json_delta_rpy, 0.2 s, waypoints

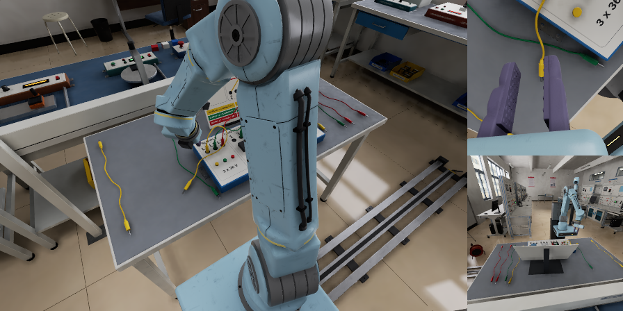R 478 -12 982, 27 -29 -92, -73 -69 0, 24. Base. Head -32 49. Camera 6 144 1480, 56 -34 -76, -52 -85 0

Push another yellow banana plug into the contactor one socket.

{"arm": {"position": {"x": -8.9, "y": 16.5, "z": -27.2}, "rotation": {"roll": 10.3, "pitch": 9.6, "yaw": -2.1}}, "base": {"forward": 0.0, "left": -0.1, "turn_left": 0.0}}
